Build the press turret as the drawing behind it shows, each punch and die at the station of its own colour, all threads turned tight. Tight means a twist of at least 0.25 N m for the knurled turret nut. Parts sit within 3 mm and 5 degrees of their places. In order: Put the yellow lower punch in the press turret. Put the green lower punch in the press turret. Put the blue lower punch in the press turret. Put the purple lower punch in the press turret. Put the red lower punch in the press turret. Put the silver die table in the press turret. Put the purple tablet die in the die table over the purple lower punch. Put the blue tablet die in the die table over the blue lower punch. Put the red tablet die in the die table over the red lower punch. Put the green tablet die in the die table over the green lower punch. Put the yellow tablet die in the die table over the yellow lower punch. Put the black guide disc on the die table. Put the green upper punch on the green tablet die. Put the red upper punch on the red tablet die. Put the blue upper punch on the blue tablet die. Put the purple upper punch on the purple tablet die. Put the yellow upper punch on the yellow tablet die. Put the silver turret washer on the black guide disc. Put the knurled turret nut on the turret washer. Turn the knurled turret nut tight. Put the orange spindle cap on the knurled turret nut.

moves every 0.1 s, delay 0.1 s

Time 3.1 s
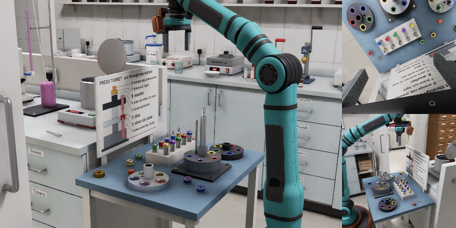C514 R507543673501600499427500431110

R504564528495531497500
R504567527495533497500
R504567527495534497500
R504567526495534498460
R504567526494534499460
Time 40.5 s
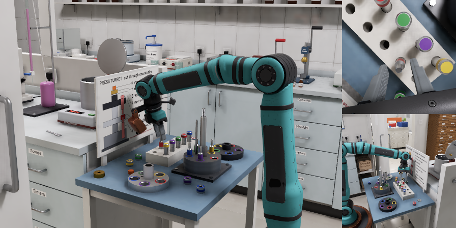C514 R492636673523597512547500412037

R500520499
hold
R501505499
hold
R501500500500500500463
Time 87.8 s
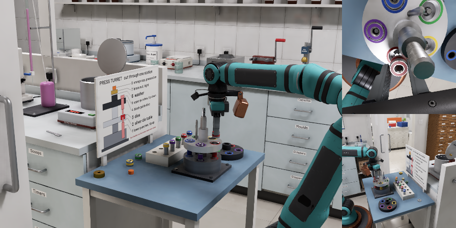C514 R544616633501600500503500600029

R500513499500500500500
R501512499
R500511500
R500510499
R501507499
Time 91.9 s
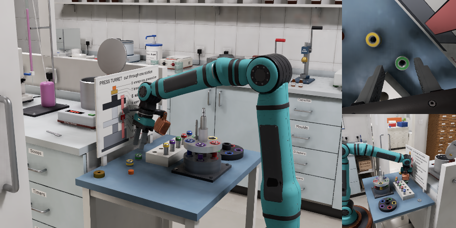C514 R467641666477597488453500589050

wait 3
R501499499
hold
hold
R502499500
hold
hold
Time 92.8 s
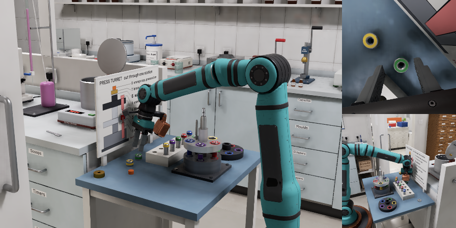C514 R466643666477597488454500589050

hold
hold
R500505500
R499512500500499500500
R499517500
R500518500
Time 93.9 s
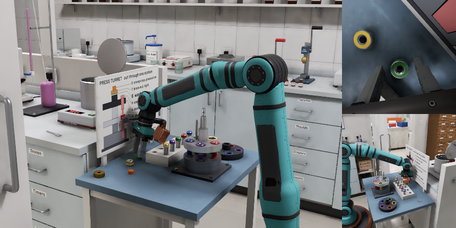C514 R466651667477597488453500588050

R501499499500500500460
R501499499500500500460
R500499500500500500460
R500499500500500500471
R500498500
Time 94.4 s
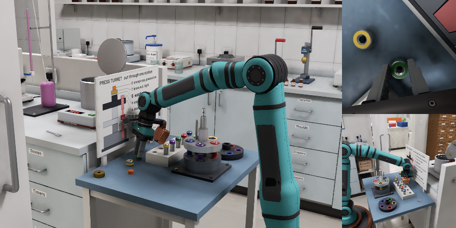C514 R466651666477597488453500588029

R501491499
R501483499
R501475499
R501472499
R501478500
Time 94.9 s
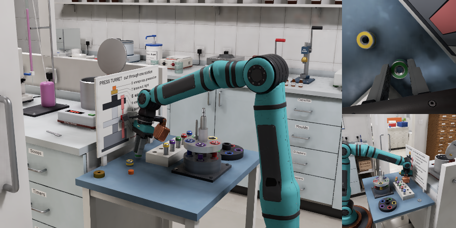C514 R466646666477597488453500588029

hold
hold
hold
hold
R504488498
R510477497501499500500
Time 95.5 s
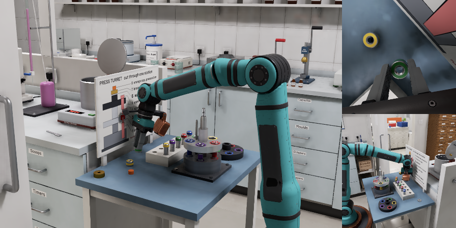C514 R466642667478597488453500588029

R525465493501495500500
R540460489500488500500
R552459486500480500500
R559461484500473500500
R563465483500469500500
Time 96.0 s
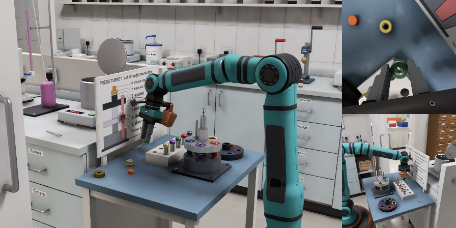C514 R477630664479597486444500583029

R566467482500466499500
R567470482500466499500
R568472482500466499500
R568475481500468499500
R568480481500471499500
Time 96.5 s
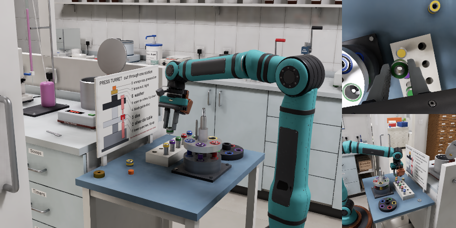C514 R503617657487597478413499550029

R562489483500480499500
R552500486
R535510490500495500500
R519516494
R508516497
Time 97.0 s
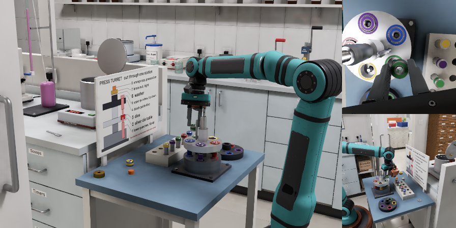C514 R526615650493597476403499525029

R503515499
R501513499
R501512499
R501511499
R501509500
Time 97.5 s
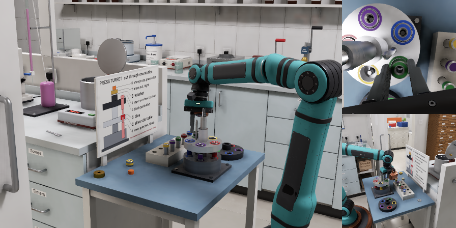C514 R527621650493597476403500525029

hold
hold
R500500499
hold
hold
hold
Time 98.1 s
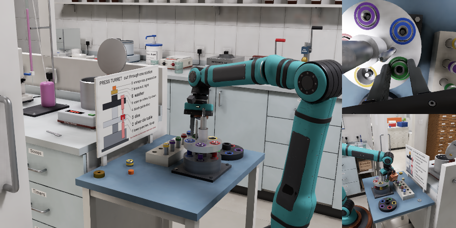C514 R527623650493597476403499525029

R501499499500500500510
hold
hold
hold
R500497500
R499489500
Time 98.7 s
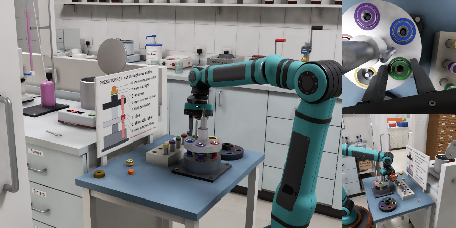C514 R527623650493597476403500525039

R496481501500500499500
R485479503
R471485507
R455499511500501500500
R444512514501502500500
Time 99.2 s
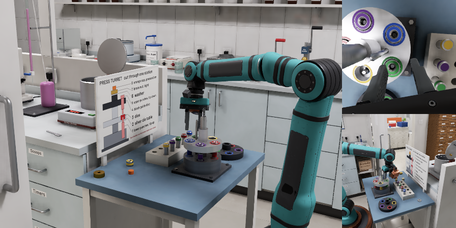C514 R520618652494597476403501525039

R439521513504505499500
R437525511506508499511
R435524506508511498500
R434523501509512498500
R432520495510513497500
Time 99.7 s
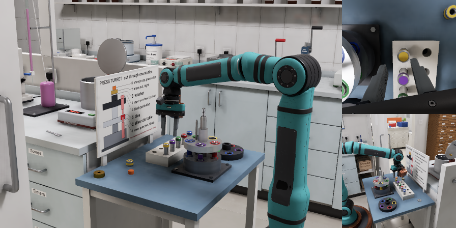C514 R494627657495599484406501535039

R432518489510513497500
R433517485510513497500
R436518482509512497500
R445522484507509497500
R456526486505507498500
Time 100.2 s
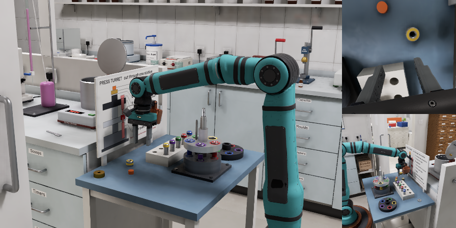C514 R467635652499600498414501550050

R472526491
R484522495
R494513497
hold
hold
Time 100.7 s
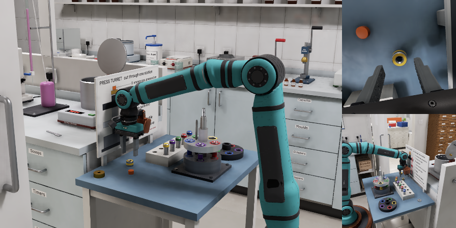C514 R460643649500600500415500553050

hold
R501499500
hold
hold
hold
R501499501
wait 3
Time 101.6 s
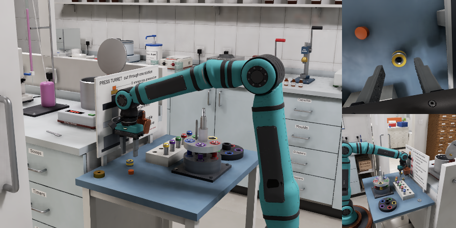C514 R460644650500600500415500553050

R501505500
R502511500
R502517500
R501517500
R501515500
R501511500
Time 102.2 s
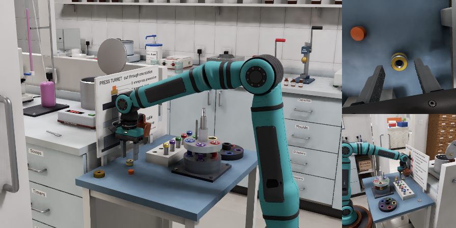C514 R460648650500600500415500553050

R501507500
hold
hold
R501499500500499500460
R501499500500499500460
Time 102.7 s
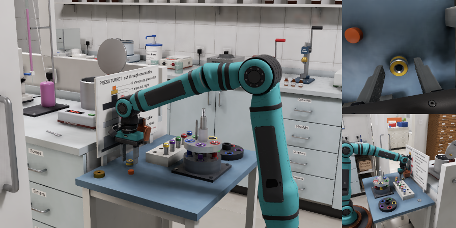C514 R460652650500600500415500553048

R501498500500500500463
hold
R501497500
R501491500
R501483500
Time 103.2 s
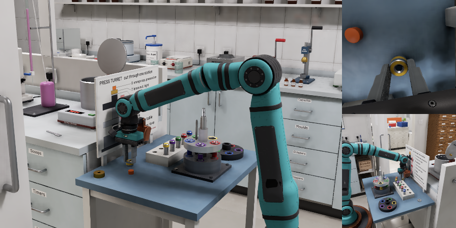C514 R460651650500600500415500553029

R501475499
R501472499
R501478499
hold
hold
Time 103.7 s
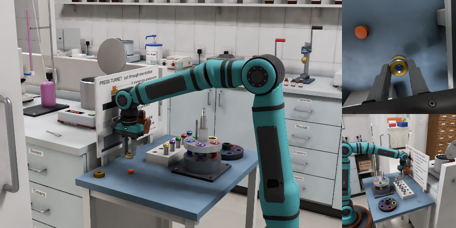C514 R460643650500600500415500553029

hold
R501498500
hold
R503492501
R507483503
R518473509501499501500
R534468517501498500500
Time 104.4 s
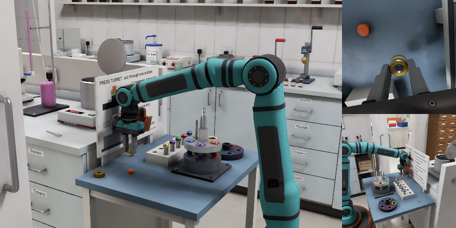C514 R461640650500600500415500553029

R549468526500496500500
R559473531500496500500
R565478532500495500500
R568482531501495500500
R571482525501495499500
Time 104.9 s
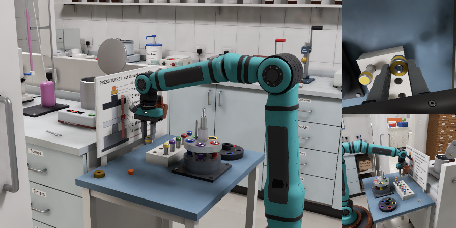C514 R484629662499600500412499548029

R572481518501495499500
R573478507501495499500
R572476497500494499500
R570474485500494499500
R567474476500494499500
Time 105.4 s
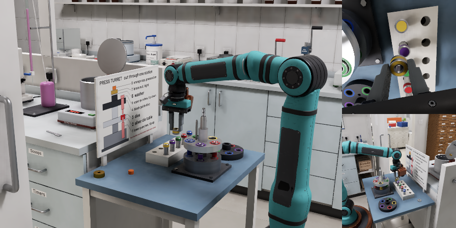C514 R510621666500600500409499542029

R565474468500495500500
R564477463501495500500
R559484463500496500500
R552496467500497499500
R538508475500498499500
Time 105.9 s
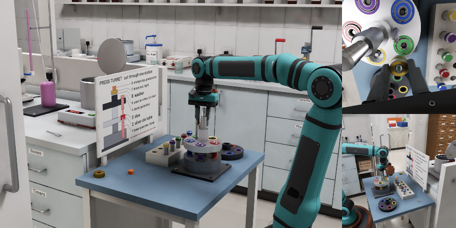C514 R535613653499600501407499536029

R523516485
R511518492
R504517497
R502514498
R501513499
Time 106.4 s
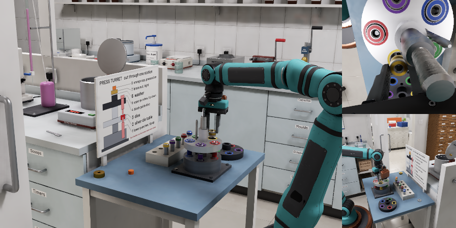C514 R543619648500600501406500534029

R501511499
R501510499
R501507500
R501504500
hold
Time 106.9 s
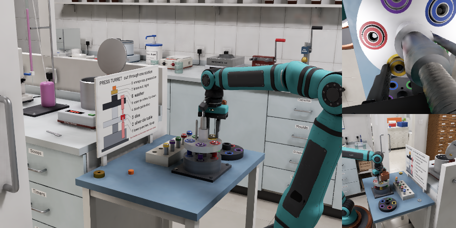C514 R543623648500600501406500534029

hold
hold
R501499499500500500510
hold
hold
hold
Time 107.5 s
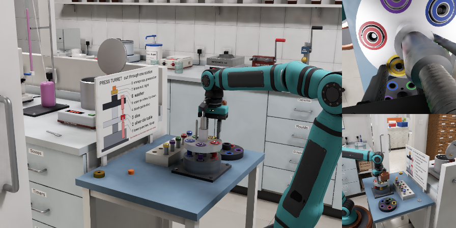C514 R543624648500600500406500534039

R501497499
R501489500
R502479502
R507471511500499500500
R513470522500498500500
R521481537500497500500
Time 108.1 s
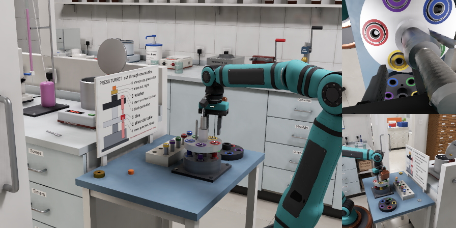C514 R543619649500600501406500534039

R528495549500497500525
R532510555500496499500
R533520557500496499500
R532529554500495499500
R530535550500496500500
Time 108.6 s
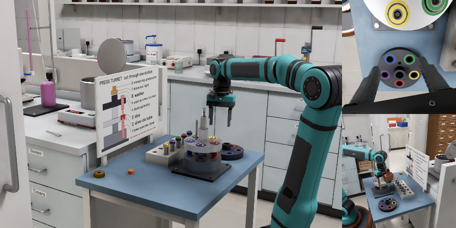C514 R554617667500600500405500530064

R524540540500496500500
R518541530501497500500
R511536518
R506527509
R503516503
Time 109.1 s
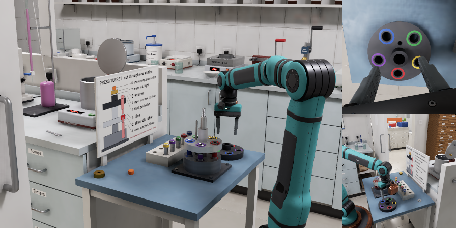C514 R563632683500600500403500525064

hold
hold
hold
R500499499
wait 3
R500499498
R499499498
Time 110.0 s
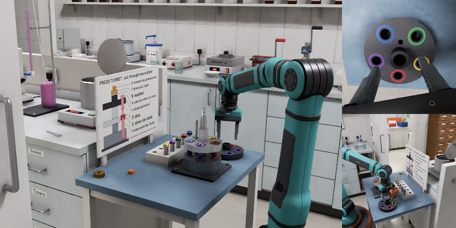C514 R563637684500600500403500525064

hold
hold
hold
R501508500
R501516501499499500500
R500524501
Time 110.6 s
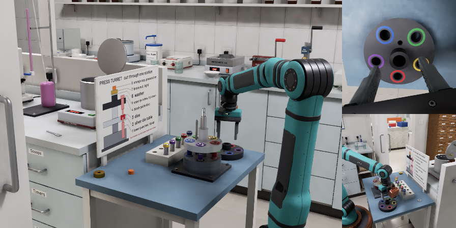C514 R563638684500600500403500525064

R500525500
R500522499
R501517499
hold
R500504499
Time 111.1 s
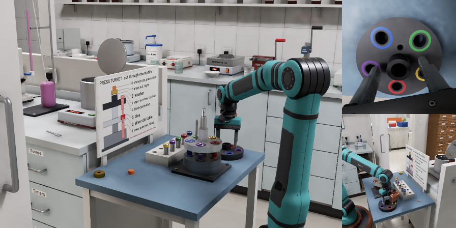C514 R563647684500600499403500524064

hold
R500499499501500500460
R500499499501500500460
R500499499500500500460
R500499499500500500462
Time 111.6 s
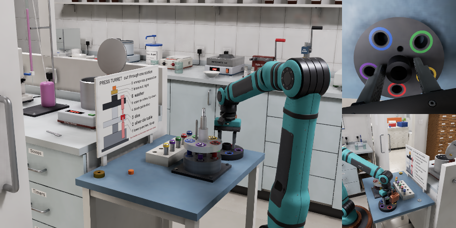C514 R563648684500600500403500524038

hold
R500495499
R500491499
R500482499
R501474499
R501471499
R500471499
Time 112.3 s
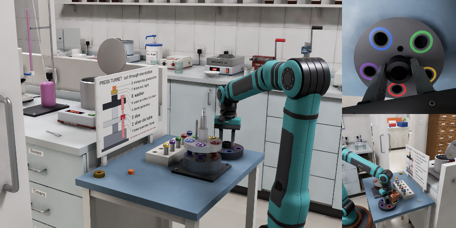C514 R563643684500600500403500524038

R500479499
hold
hold
hold
R500483499500501500500
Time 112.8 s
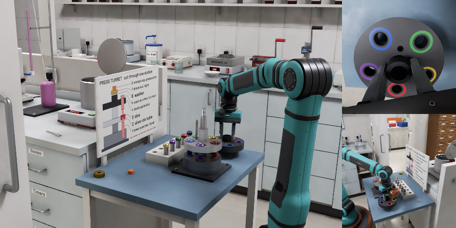C514 R563638684500600500403500524038

R500469499500503500500
R499448498500509500500
R499434497501516500500
R498424496501525500500
R497420494501530500500
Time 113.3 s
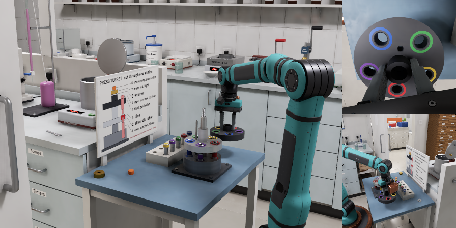C514 R563620684500600500408500539038

R495419492500534500500
R494419490500535500500
R491419486500536500500
R489420482501536500500
R485424476501535500500
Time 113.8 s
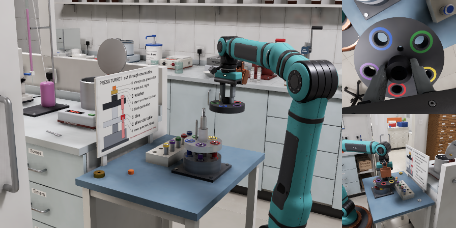C514 R561592680500600499433501574038

R481430470501534500500
R476441462500533500500
R471454455500532501500
R466470447500533501500
R462484441500534501500
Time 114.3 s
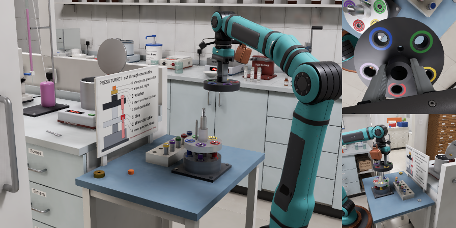C514 R552569667500600500475500597038

R459498437500534500500
R459509438500532500500
R465521446500525500500
R473529457499518501500
R484530473499510501500
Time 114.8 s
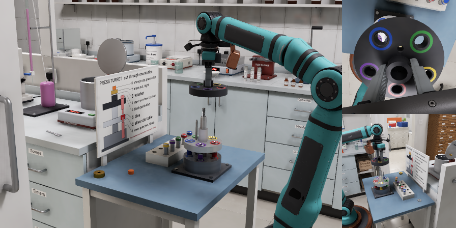C514 R536572644500600501518499598038

R492526486
R497516494
hold
hold
hold
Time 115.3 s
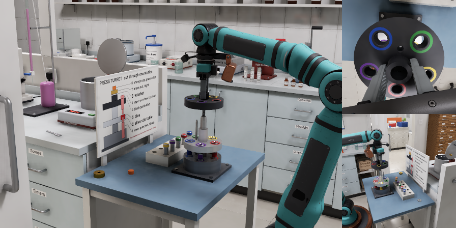C514 R533581639499600500524500597038

hold
R501504500
R502511500
R502519500501500499500
R502522499
R501521499
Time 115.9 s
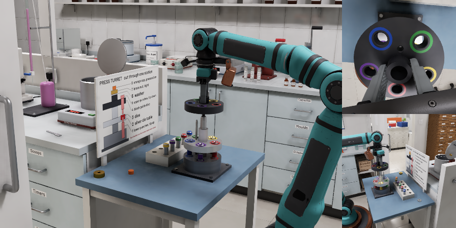C514 R533587639500600501524499597038

R501518499500500500500
R501515499
R501513499
R501512499
R501513499
